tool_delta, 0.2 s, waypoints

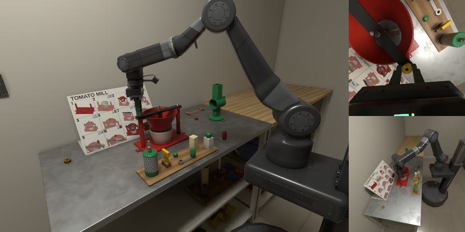R -173 281 794, 0 100 0, 6 0 -100, 28. Base. Camera 475, -2 36 93, 100 4 0

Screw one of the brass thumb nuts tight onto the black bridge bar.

R500500501500500500515
